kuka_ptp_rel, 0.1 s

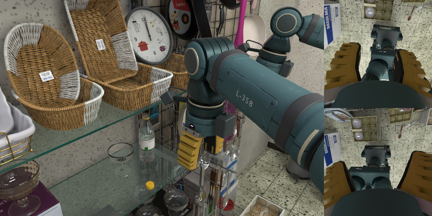R joints -14 11 12 72 -20 95 15, 489 -145 392, 17 10 -98, 13 -99 -7, 79. L joints -19 9 4 80 -20 98 18, 457 164 358, 2 0 -100, -5 -100 0, 51. Torso joints 141. Camera 217 520 661, 63 -65 -43, -72 -70 -1

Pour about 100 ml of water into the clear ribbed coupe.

R: PTP_REL {A1 0.56, A2 1.08, A3 0.16, A4 1.10, A5 0.45, A6 -5.24, A7 -1.76}
R: GRIP(78.0)
L: PTP_REL {A1 0.59, A2 1.45, A3 -0.25, A4 1.50, A5 -0.20, A6 -3.29, A7 -0.68}
L: GRIP(50.0)
